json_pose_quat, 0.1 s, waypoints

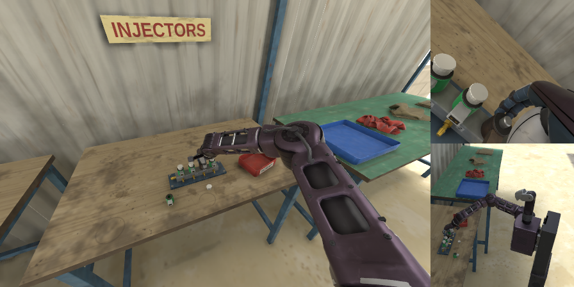R 634 -9 912, 0 0 -100, 96 26 0, 37, tips 13 14 105, 20 63 106, 5 63 105, -8 34 50, -17 33 45. Base. Camera 139 -11 1388, 80 -9 -59, -11 -99 0
{"arm": {"position": [0.634, -0.009, 0.912], "rotation": [0.001, -0.606, -0.795, 0.001], "gripper": 0.037, "thumb": [0.013, 0.014, 0.105], "index": [0.020, 0.063, 0.106], "middle": [0.005, 0.063, 0.105], "ring": [-0.008, 0.034, 0.050], "little": [-0.017, 0.033, 0.045]}, "base": [0.000, 0.000, 0.000]}

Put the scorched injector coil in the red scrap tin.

{"arm": {"position": [0.634, -0.009, 0.952], "rotation": [0.002, -0.612, -0.791, -0.001], "gripper": 0.022, "thumb": [0.014, 0.028, 0.102], "index": [0.019, 0.055, 0.104], "middle": [0.005, 0.057, 0.103], "ring": [-0.008, 0.034, 0.049], "little": [-0.017, 0.034, 0.044]}}
